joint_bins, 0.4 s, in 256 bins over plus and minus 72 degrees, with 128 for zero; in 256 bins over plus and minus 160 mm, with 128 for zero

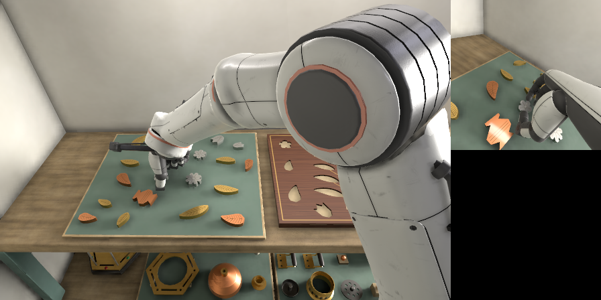R joints -54 27 102 -47 21 70, 481 547 17, -7 19 -98, 95 33 -1, 17, tips 24 39 154, 24 93 156, 9 61 102, -14 57 91, -30 56 82. Torso joints 377. Base. Camera -35 213 605, 74 19 -65, 22 -97 -4

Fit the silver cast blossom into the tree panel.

128 126 127 132 130 122 3 128 131 128 128 125 127 128 128 124 127 129 124 128 130 125 128 128 128 128
